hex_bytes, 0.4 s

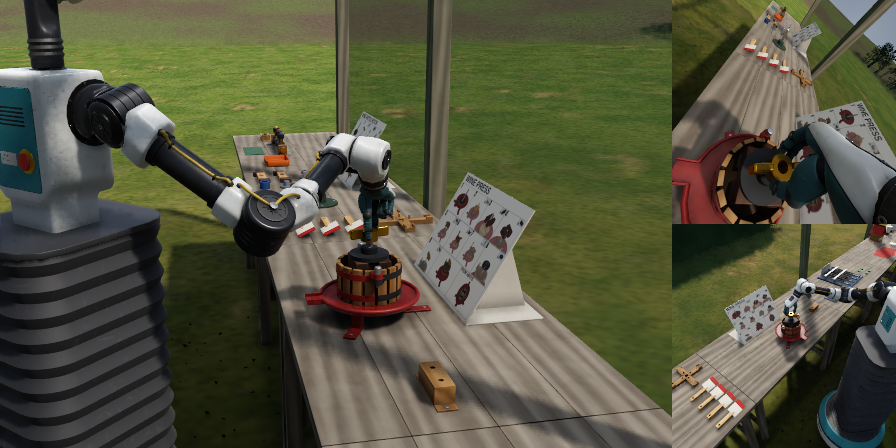R 73 479 1599, 0 100 -1, 15 1 99, 30, tips 15 23 124, 24 68 126, 6 68 125, -10 42 56, -22 42 51. Base. Camera 684, 0 28 96, 100 1 0

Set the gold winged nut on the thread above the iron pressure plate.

8087F97FF7E87FDEABD70800800800800800800800800800800800800800800800800800800
